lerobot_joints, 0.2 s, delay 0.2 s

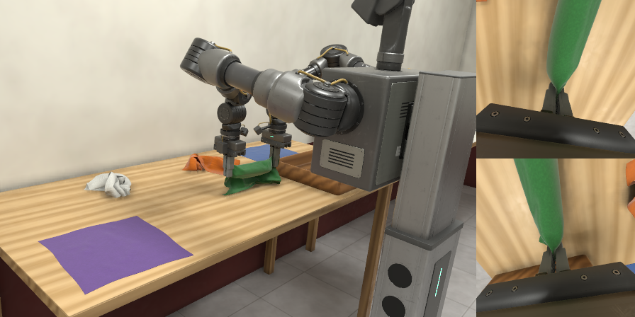R joints 104 17 -119 102 -63 8 -95, 512 -143 877, 0 0 -100, 100 -3 0, 4. L joints 103 8 -118 94 -63 11 84, 523 84 878, 0 0 -100, -100 3 0, 3. Torso joints 703. Base. Camera -481 1079 1346, 67 -69 -28, -70 -71 7
{"right_j1.pos": 103.7, "right_j2.pos": 16.8, "right_j3.pos": -118.7, "right_j4.pos": 101.9, "right_j5.pos": -63.4, "right_j6.pos": 7.9, "right_j7.pos": -94.6, "right_grip.pos": 4, "left_j1.pos": 102.9, "left_j2.pos": 8.2, "left_j3.pos": -117.7, "left_j4.pos": 94.4, "left_j5.pos": -63.2, "left_j6.pos": 10.8, "left_j7.pos": 83.8, "left_grip.pos": 3, "t1.pos": 703.2, "forward.pos": 0.0, "left.pos": 0.0, "turn_left.pos": 0.0}

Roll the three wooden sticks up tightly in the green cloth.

{"right_j1.pos": 101.3, "right_j2.pos": 15.5, "right_j3.pos": -120.1, "right_j4.pos": 95.8, "right_j5.pos": -62.0, "right_j6.pos": 8.0, "right_j7.pos": -98.8, "right_grip.pos": 4, "left_j1.pos": 100.9, "left_j2.pos": 6.5, "left_j3.pos": -120.0, "left_j4.pos": 88.2, "left_j5.pos": -61.4, "left_j6.pos": 11.5, "left_j7.pos": 79.9, "left_grip.pos": 2, "t1.pos": 703.1, "forward.pos": 0.0, "left.pos": 0.0, "turn_left.pos": 0.0}
